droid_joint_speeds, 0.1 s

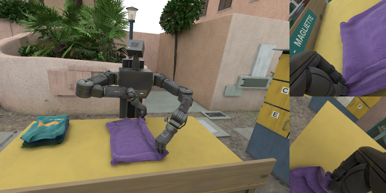R joints 90 31 -105 142 50 -52 48, 293 42 849, 0 1 -100, 25 97 1, 1, tips 13 31 105, 18 44 106, 4 44 105, -11 40 103, -23 39 91. L joints 83 25 -92 63 107 -50 -35, 647 72 829, 0 -2 -100, -43 90 -2, 0, tips 12 -32 105, 17 -44 106, 4 -42 105, -11 -38 102, -24 -40 92. Torso joints 623. Base. Camera 1220 -166 1329, -92 22 -32, 21 98 7

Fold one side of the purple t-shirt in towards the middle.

[-0.04, 0.15, -0.07, 0.07, -0.08, 0.04, -0.07, 1.00, 0.000, 0.000, 0.000, 0.000, 0.000, 0.000, 0.000, 0.000, 0.000, 0.000, 0.000, 0.000, 0.000, 0.000, 0.000, -0.01, -0.03, -0.01, 0.01, -0.02, 0.03, 0.03, 1.00, 0.000, 0.000, 0.000, 0.000, 0.000, 0.000, 0.000, 0.000, 0.000, 0.000, 0.000, 0.000, 0.000, 0.000, 0.000, 0.000, 0.000, 0.000, 0.00]
